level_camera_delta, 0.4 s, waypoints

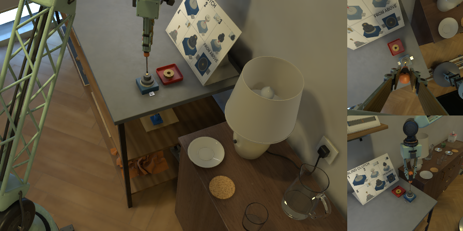R -63 1010 1172, -6 100 1, -12 0 -99, 32. Camera 1266, 3 78 62, 100 -4 0

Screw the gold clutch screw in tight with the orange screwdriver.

R500512498501541501468
